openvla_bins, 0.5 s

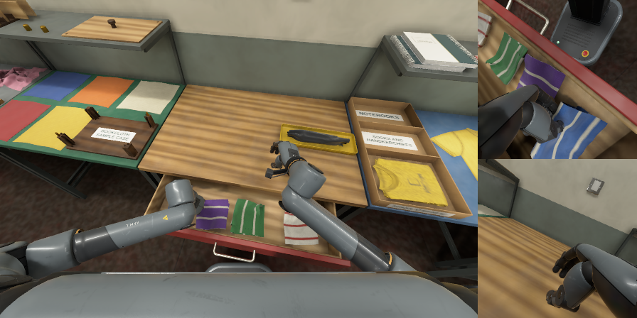R 130 -5 669, -22 24 94, 16 -95 28, 34, tips 16 21 123, 26 72 124, 6 72 124, -13 40 66. L -213 180 722, -59 8 81, -73 -49 -48, 0, tips 17 -42 121, 25 -59 124, 6 -58 124, -14 -43 56. Base. Head 0 55. Camera 1406, 0 -57 -82

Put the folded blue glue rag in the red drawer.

128 128 128 128 128 128 92 128 128 128 128 128 128 128 128 128 128 128 128 136 135 134 128 112 135 0 128 128 128 128 128 128 128 128 128 128 128 128 128 128 128 128 128
